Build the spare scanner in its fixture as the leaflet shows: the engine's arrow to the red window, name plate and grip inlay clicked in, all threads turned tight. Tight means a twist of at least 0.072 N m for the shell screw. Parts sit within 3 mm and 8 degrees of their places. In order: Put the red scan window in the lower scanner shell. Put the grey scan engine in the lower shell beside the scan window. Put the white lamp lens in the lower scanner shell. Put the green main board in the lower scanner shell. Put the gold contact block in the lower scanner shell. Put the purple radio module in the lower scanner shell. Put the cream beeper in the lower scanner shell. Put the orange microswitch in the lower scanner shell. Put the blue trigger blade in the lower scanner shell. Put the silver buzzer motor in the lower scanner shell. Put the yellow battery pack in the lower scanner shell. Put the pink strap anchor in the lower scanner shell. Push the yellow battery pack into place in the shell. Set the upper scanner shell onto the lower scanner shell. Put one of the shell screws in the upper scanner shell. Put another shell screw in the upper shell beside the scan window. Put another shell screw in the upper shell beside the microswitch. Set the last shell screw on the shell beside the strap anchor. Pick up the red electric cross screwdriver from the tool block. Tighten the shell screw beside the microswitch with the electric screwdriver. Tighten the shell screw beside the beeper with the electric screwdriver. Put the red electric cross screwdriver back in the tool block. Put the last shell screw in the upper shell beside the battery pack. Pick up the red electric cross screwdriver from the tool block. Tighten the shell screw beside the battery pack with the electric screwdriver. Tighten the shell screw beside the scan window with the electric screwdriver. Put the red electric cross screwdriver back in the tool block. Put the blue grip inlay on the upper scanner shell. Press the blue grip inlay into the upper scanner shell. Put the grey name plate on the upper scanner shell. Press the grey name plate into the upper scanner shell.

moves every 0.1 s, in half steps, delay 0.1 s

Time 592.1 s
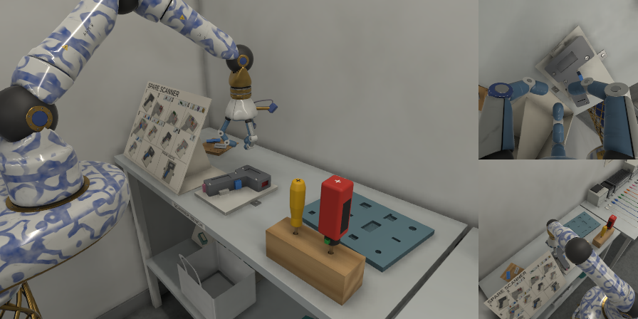C524 R497594478500600499449499414034t500475633i522512633m478512632e433488454

R465534592503492499500
R465534592501490498500
R463530591500490500500
R462528590502492501500
R457524590503492499500
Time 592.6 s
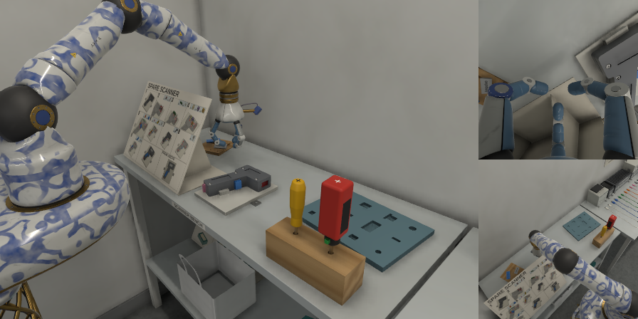C524 R488603503499600499457499410034t500475633i522512633m478512632e429499465

R454518589503490499500
R454512582503492499500
R457508572502492501500
R468504551
R480502530500496500500
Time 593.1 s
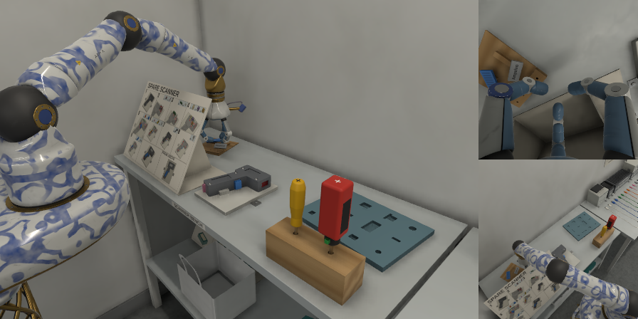C524 R475607526499600500464499407034t500475633i522512633m478512632e424511474

R491498513
hold
hold
hold
B502504500
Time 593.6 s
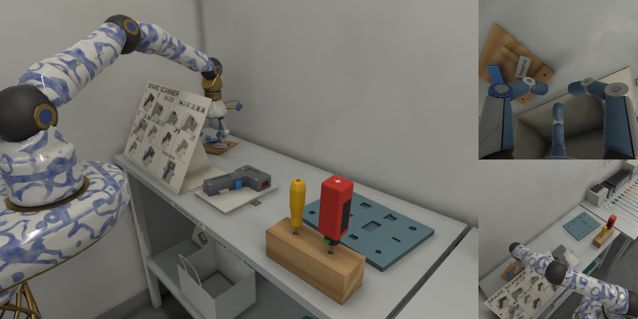C524 R474607528500600500465500406034t500475633i522512633m478512632e423512475

B506514500
B512528499
B517540499
B520547500
B521548500
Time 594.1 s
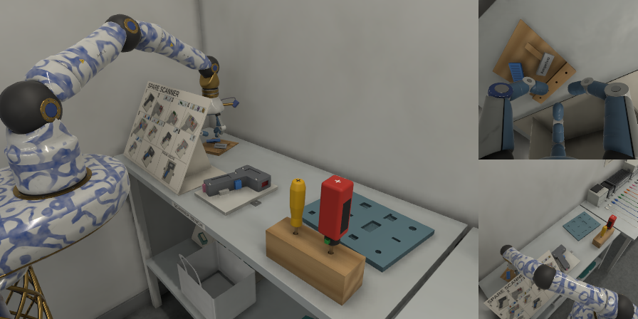C524 R470607542500600500465500406034t500475633i522512633m478512632e420512486

R500500500 B519543499
B514533499
B509521500
hold
hold
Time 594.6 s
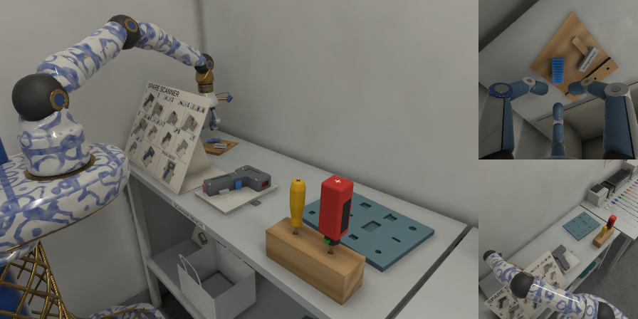C524 R465607561500600499465499406034t500475633i522512633m478512632e414512507

hold
hold
hold
hold
R499512502
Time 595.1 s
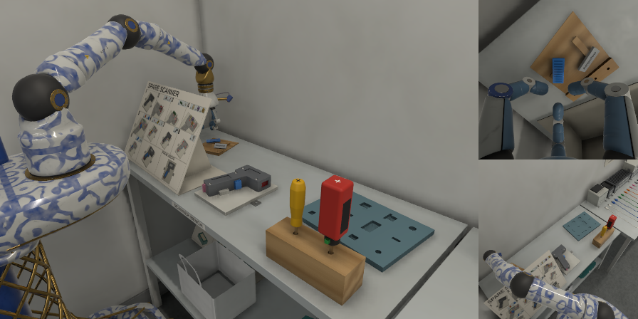C524 R465607561500600500465500406034t500475633i522512633m478512632e414512507

R498526504
R499536502
R500540500
R500534500
R500524500
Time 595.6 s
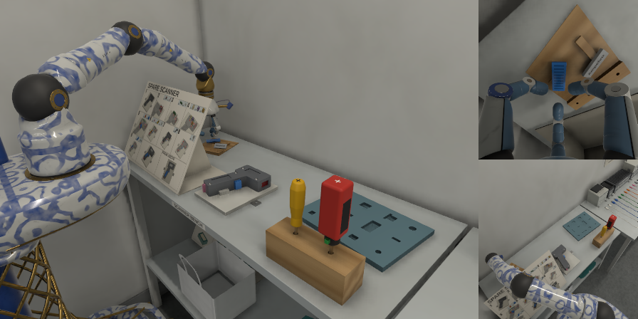C524 R465616561500600499465499406034t500475633i522512633m478512632e415516508

hold
R500502500
hold
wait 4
R503510499501502498500
R505518498
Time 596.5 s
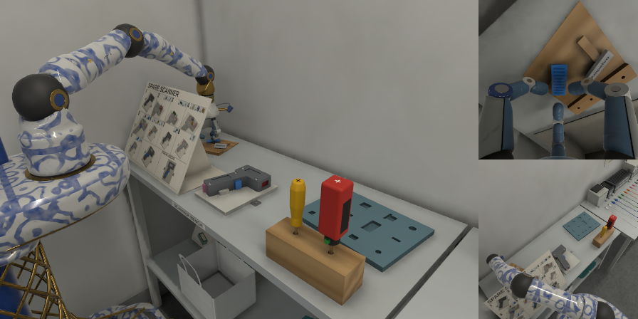C524 R465618561500600500465500406034t500475633i522512633m478512632e415518509

R504516497500502500500
R501510498
R500504500
hold
hold
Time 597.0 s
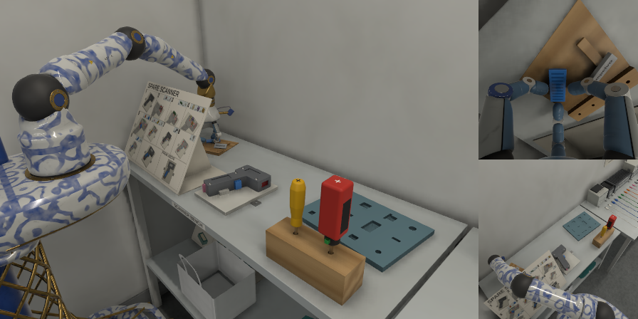C524 R465621561500600500464500407034t500475633i522512633m478512632e415520509

hold
R500500500t500505500i495498500m504498500
hold
Rt500505500i495497500m504498500
Rt500504500i495497500m504498500
Rt500500499i498498498m502499499
Rt500502498i495496496m504497497
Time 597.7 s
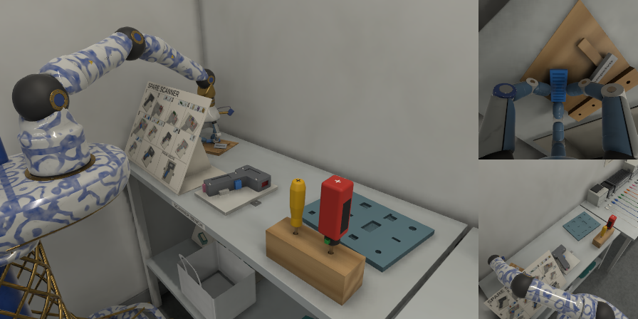C524 R465621561500600500464500407026t500479634i518511634m482511633e415520509

Rt500503497i494496495m505497496
hold
R500490500m504498498
R500472500i495496497
R504452488
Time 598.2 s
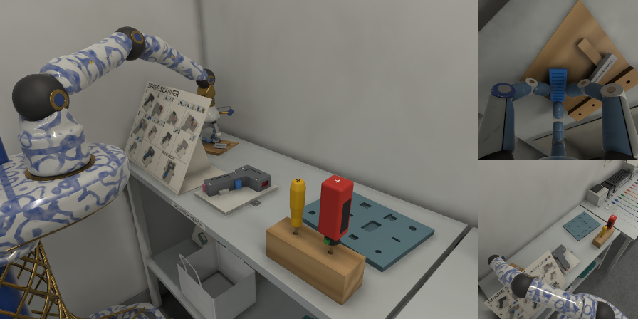C524 R465620561500600500464500407025t500478633i517511632m483510632e415520509

R513434469500498500500
R523438444500494500500
R533462425500492500500
R539482412500492500500i496495497m503498499
R539492408500492500500
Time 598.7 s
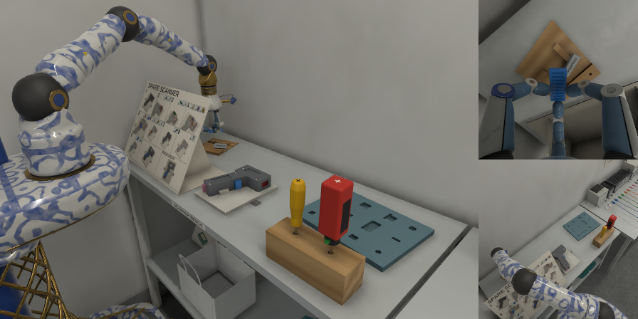C524 R470607550501600501467501406025t500478633i517511633m483510632e415505503

R538494405498492499500
R540494406498492499500
R540492406497492501500
R540492406499494502500
R540494406500494500500t500504497i497494497m502498499
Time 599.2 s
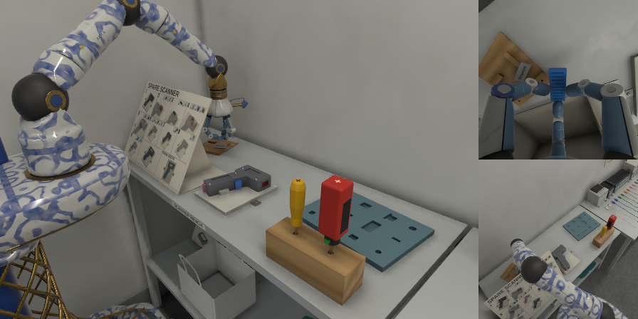C524 R481605524500600501474501403025t500478633i517511633m483509632e422495493

R541494409498492499500
R541494409498492499500
R540494406500492500500
R532494404500492500500
R520494401498492499500
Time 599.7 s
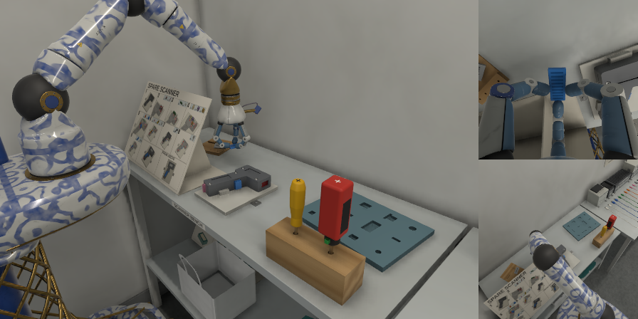C524 R491604498500600501481501402025t500477633i518510633m484509632e431489482

R503496399498492499500
R482498402500492500500
R462500410500492500500
R447504418498492499500
R443514434497494501500t500505497m500499499
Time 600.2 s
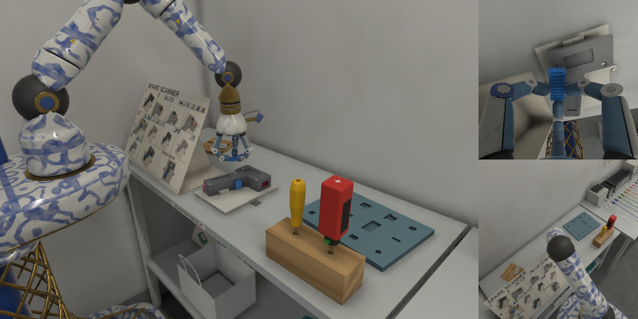C524 R489603472501600501489501401025t500477633i518510633m484509632e433481468

R452526452499496502500
R469532473
R486532488
R496522498
Rt500503498i498496498m499500501
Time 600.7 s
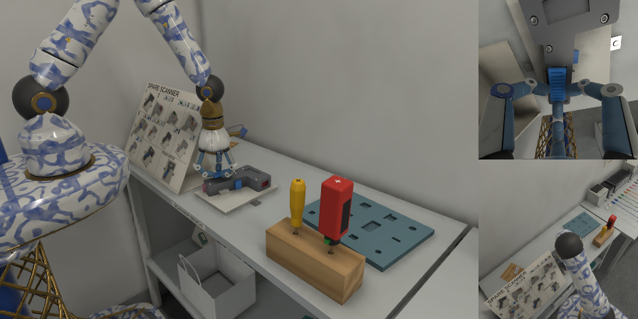C524 R479610460500600501492501400025t500477632i518510633m483509631e434479463

hold
Rt500504498i497497498m502500499
Rt500503498i498498498m501501499
hold
R500500500500498500500t500502499
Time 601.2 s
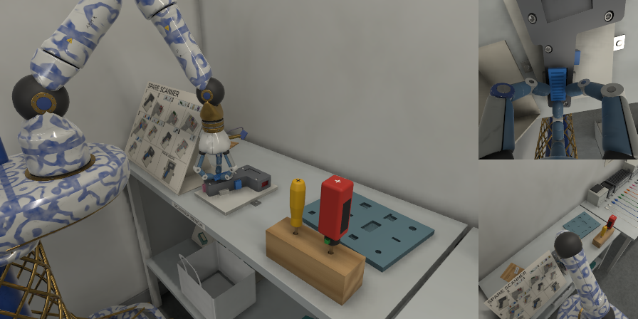C524 R479611461500600501493501400025t500478632i518511633m483509631e435480463

Rt500502499i497497498m500499500
Rt500503499i497496498m501499500
Rt500502499
Ri498497499m500501500
R501500498500502500500m501500500
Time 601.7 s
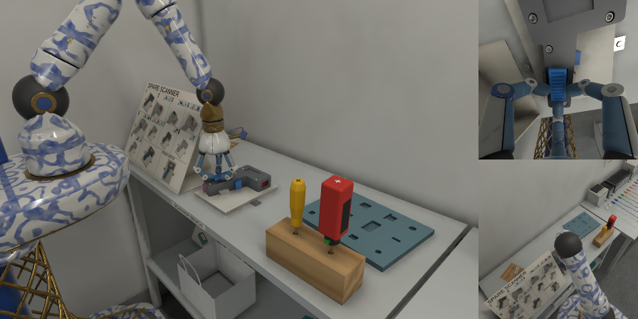C524 R479611461500600501493501400025t500478632i518511632m483509632e435480463

R499500497t500503498i497496498m501499499
R497500496500502500500t500502499i498497499m501500500
R496502496500504500500m499500500
Ri498497498m501500500
R498504499t500503499i497496498m502499499
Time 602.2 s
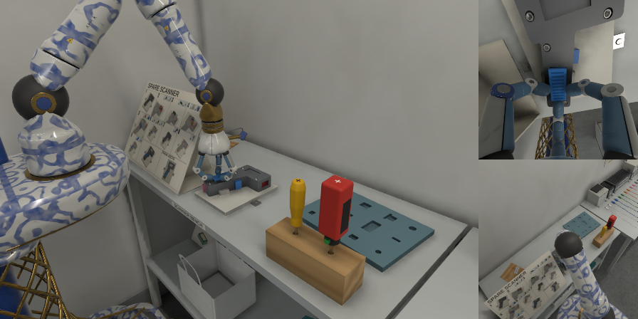C524 R478611460500600501491501400025t500478632i518511633m484510632e435480463

R500506500t500502499i498497498m501500499
R500506500m499500500
R500504500m500499500
Rt500503498i497496497m501499499
Rt500502499i498497498m501500500
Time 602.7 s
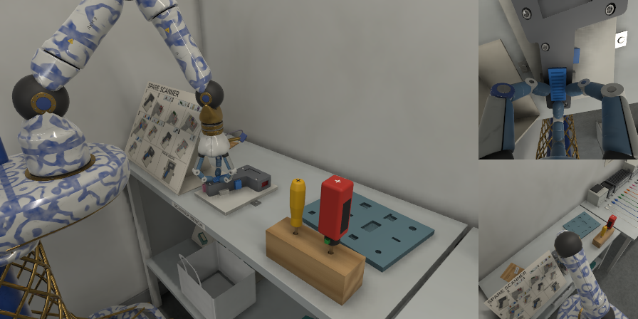C524 R478613460500600501491501400025t500478632i518510633m483509631e436481463

Rm500501500
Rm501500500
Rt500501499i499499499m499500500
Rt500501500i501500500
Rt500499500i501501500m498501500
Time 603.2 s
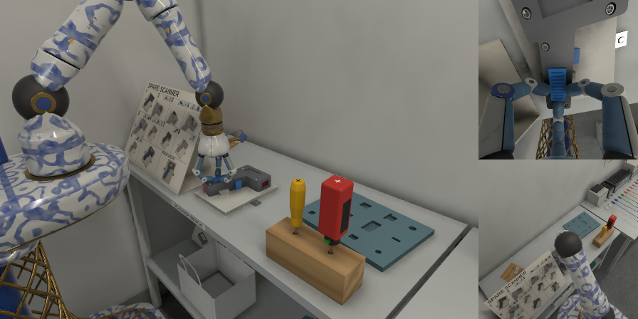C524 R478613460500600500491501400025t500478632i518510632m483509631e436481463

Rt500496500i504502500m496502500
hold
Rt500498500m497502501
hold
Rm498501501
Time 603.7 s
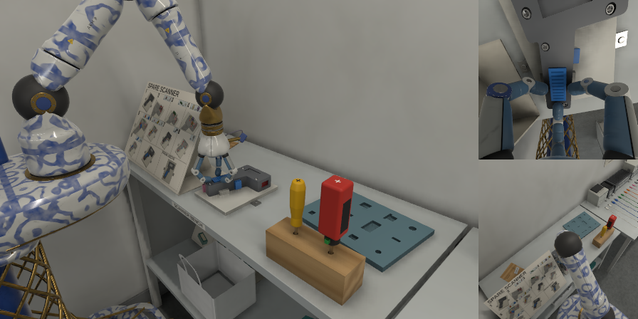C524 R478613460500600501491501400033t500475632i522512632m479512632e436481463

R504496502
R507486504
R513484504
R516490508
R514496507
hold
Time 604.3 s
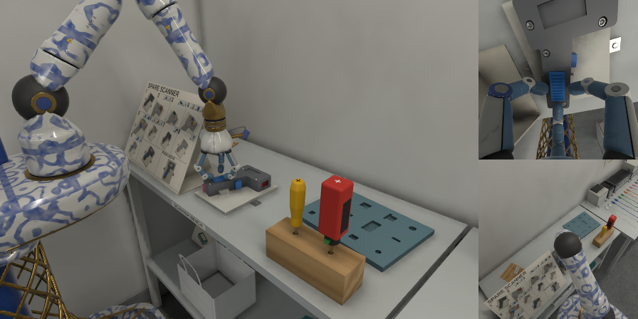C524 R481610461500600501491501400034t500475632i522512632m478512632e435480464

R502500501
hold
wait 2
Rt500503500i498499500m502499500
R500500500498500499500t500509500i493496500m507496500
Rt500502499i498499499m503499499
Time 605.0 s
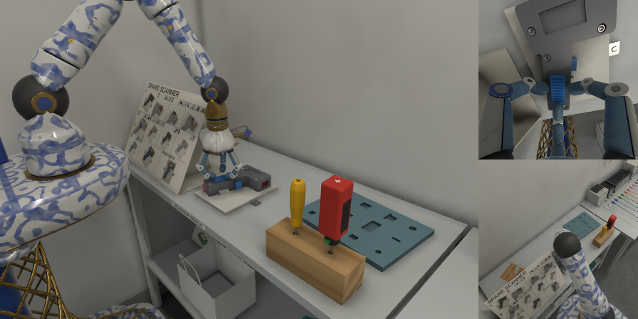C524 R481610461500600500491500400032t500476632i521512632m479512632e435481464

R500502500t500508496i489494493m511494493
R500510500t500501500i497499500m503499500
R498518499i498499502m502499502
R498522499t500501503i500500504m500500504
R500522500t500502502i499499502m501499502
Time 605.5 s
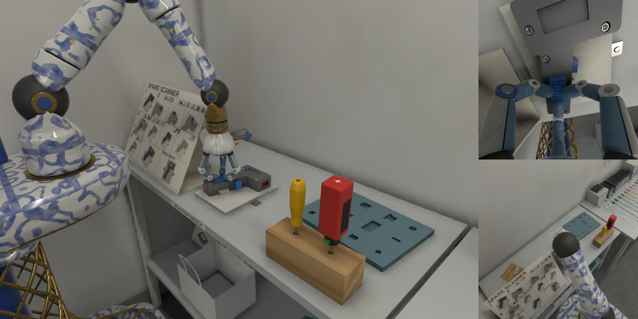C524 R481612461500600500491500400017t500482631i514508631m486508631e436482465

R500530500t500503502
R500536500t500502499i495497498m505497498
Rt500510494i486492490m514492490
R500536500t500516490i478487482m521488483
Rt500512494i483490487m517490488
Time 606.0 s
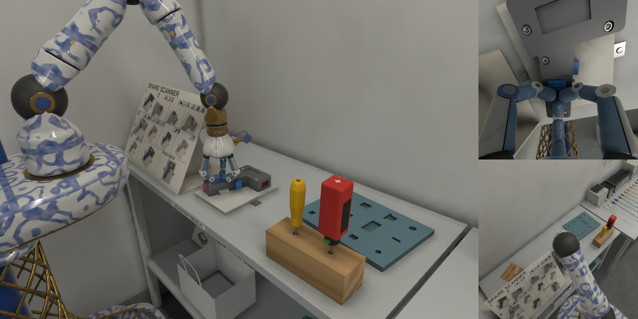C524 R481615461501600500491500400001t500490625i506503624m493504624e438483465

R500520500t500508499i488493493m513493493
Rt500504502i491496498m509496498
Rt500502503i495499501m505498501
Rt500500504i498501503m501500503
R502502501500500500500t500498504i501502503m498502504
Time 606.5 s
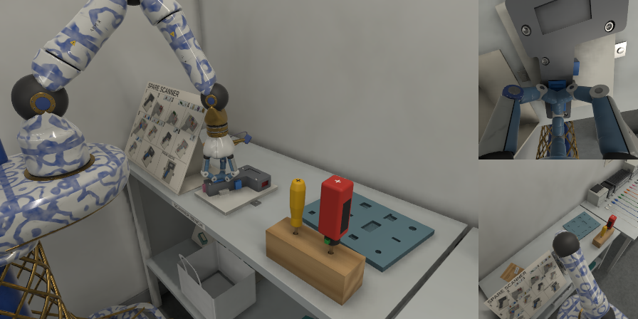C524 R481615461501600500491500400000t500494625i504500625m497501624e438484465

R502502501i500502503
hold
Rm501500501
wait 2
R500490500t500499502i499501501m500500502
R504470502t500492508i506505508m493504508
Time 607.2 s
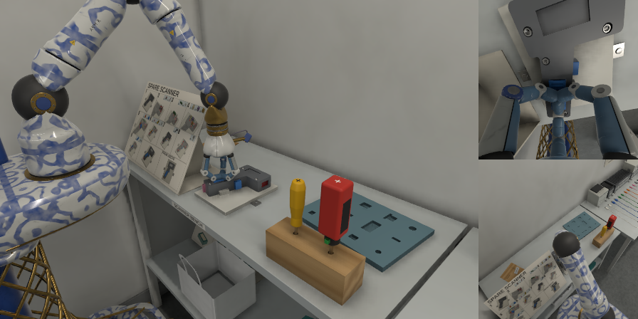C524 R482614461501600500491500400000t500492628i506502627m495503627e437483465

R513446518t500477515i518512513m480511515
R527436536t500469515i529518516m473515514
R542458559497502501500t500474510i526515512m474515512
R553488578
R545504589497504501500
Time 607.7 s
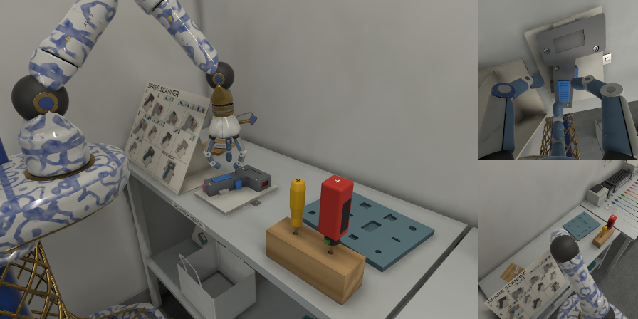C524 R487602469501600500490500400056t500462646i531518645m470517644e431480468

R531504596
R513502600500502500500t500498500
R499502602500502500500t500499500
R490502602498504499500
R482500598
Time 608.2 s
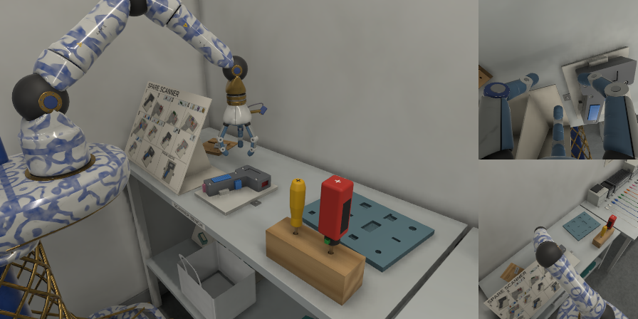C524 R495602495500600497487497401071t500456647i538521647m462522647e432490482

R473500596500502500500
R463502593499502502500
R457500592497502501500
R453500591498504499500
R451500590
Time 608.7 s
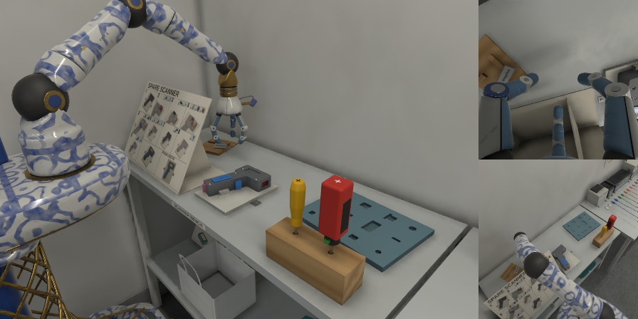C524 R487603521500600495485495401071t500456647i538522647m462522647e425498493

R454504584500502500500
R462518568499502502500
R471532550
R485534526
R496528509
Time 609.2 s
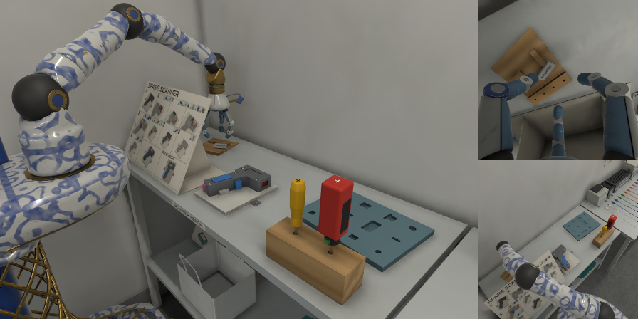C524 R476606542499600494483494402071t500456647i538522647m462522647e419506502

R500516500
hold
hold
hold
hold
hold
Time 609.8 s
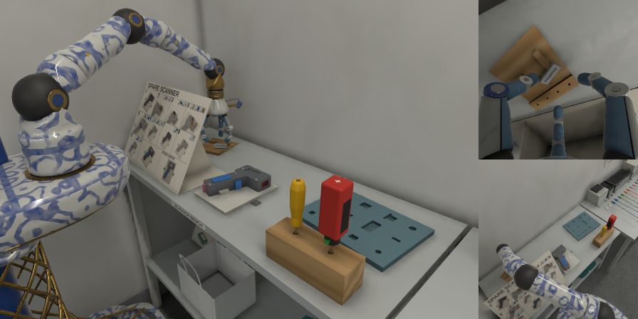C524 R475610543499600494483494402071t500456647i538522647m462522647e419508503

hold
R501510498500508500500
R501522498500514500500
R501528498498516499500
R500528496500516500500
R495520488500512500500
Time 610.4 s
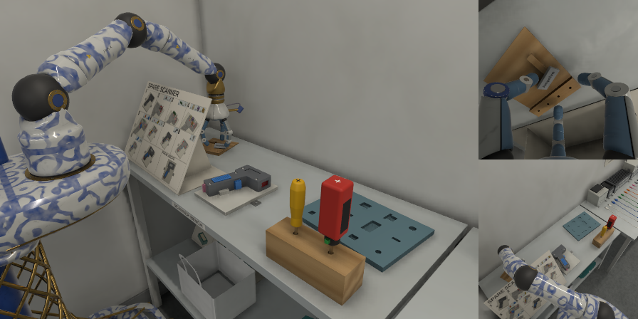C524 R475615543499600494473494404071t500456647i538522647m462522647e420511504

R493512479500508500500
R491506473
R491502473
R494500481
R498502490
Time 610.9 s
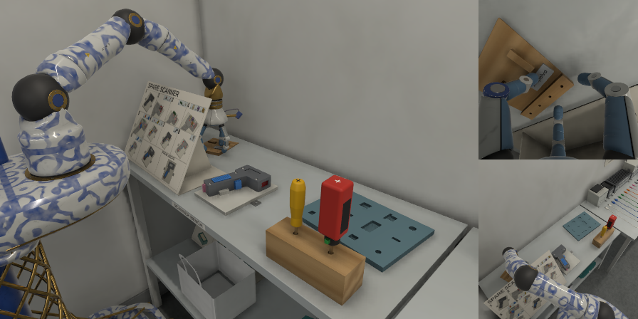C524 R473617537499600494468494405071t500456647i538522647m462522647e419508503

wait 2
R500498500
hold
R498498499497500501500
R499498497492500503500
R500498496488500505500
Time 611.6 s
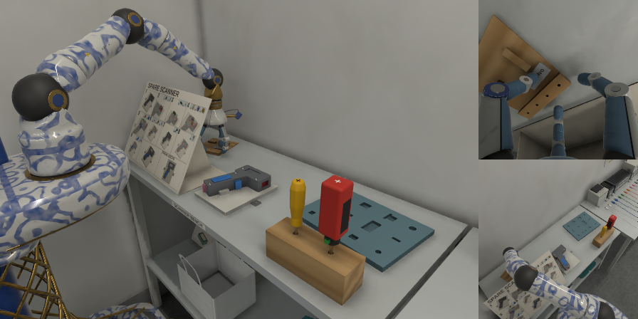C524 R473617536498600491468491406071t500456647i538522647m462522647e419509504

R502502496491500505500
R501506498
R495506502498500499500
R488506505
R484506510
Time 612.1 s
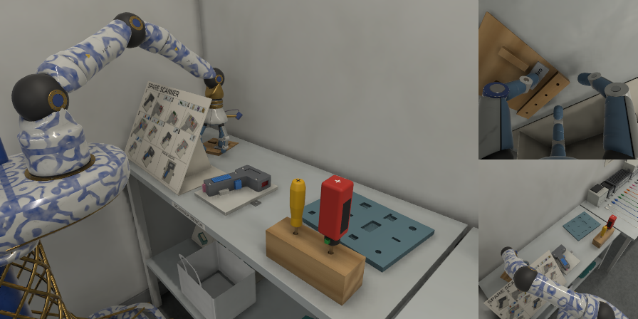C524 R472617536497599488468488406071t500457646i538522647m462522647e418511505

R484506510
R484506510t500497501
R483506512
R483504512t500496501
R486506511t500495501
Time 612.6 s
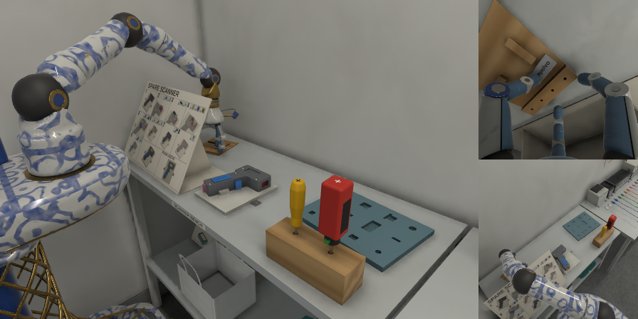C524 R469617539497599488468488406070t500459646i538522647m462522647e417511505

R490506506t500495501
hold
Rt500494501
hold
Rt500494501
Rt500494501
hold
Rt500494501
R497504501
R499498502495500502500
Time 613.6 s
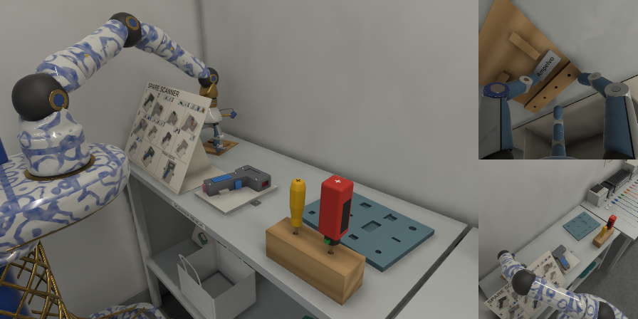C524 R468617540497599488468488406071t500457646i538522647m462522647e416511506

R502492501492500503500t500494501
R507492495
R513492487t500502500
R526494479499498502500t500504499
R538498472t500504499
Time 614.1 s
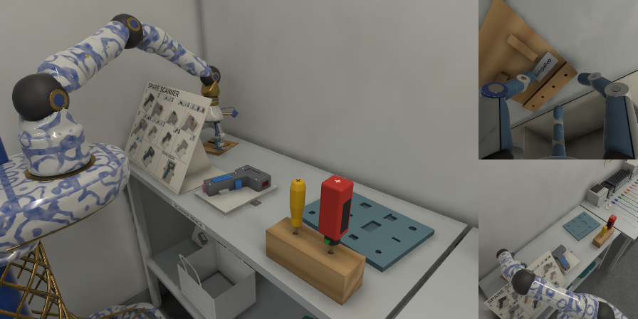C524 R470615538496599485468484406074t500452647i538522647m462522647e418512505

R546502467500500500500
R545502467t500501500
R529504478t500501500
R514508489
R504508497
